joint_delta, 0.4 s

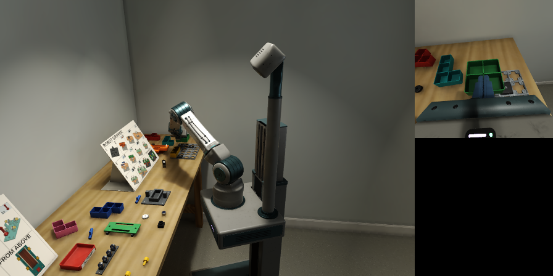R joints 57 51 -28 81 127 -18 92, 159 -746 86, -31 -74 -60, -92 39 0, 1. Torso joints 479. Base. Camera 416 1083 771, -22 -91 -35, -97 24 -2

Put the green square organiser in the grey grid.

R517511514477503497488499 B500500500
